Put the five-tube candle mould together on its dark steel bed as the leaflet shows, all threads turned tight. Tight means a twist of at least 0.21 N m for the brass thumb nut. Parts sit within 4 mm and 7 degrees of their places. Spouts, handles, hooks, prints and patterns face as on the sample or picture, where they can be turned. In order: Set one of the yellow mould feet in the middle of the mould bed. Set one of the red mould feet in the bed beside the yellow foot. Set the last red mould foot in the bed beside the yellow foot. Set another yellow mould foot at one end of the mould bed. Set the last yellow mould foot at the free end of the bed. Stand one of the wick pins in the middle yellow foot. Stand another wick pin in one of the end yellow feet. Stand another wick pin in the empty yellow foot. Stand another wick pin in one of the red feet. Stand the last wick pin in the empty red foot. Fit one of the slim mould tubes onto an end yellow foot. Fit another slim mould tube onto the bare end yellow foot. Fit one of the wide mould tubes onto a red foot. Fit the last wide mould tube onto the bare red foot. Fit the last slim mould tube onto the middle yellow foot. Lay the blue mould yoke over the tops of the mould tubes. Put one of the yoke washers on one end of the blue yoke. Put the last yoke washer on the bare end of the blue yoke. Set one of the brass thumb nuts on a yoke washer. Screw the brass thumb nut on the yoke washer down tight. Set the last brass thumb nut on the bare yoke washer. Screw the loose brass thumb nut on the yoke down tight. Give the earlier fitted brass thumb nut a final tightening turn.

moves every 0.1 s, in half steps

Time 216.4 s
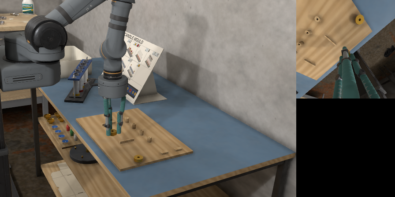C522 R475652558501600499547499412030e477518559

R451476595
R453478596
R455480597
R455480597
R455480597
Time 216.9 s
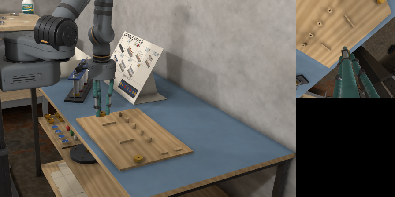C522 R462646584501600499547499412030e460512581

R454480599e418502487
R454478599
R452472600
R450478599
R457482604
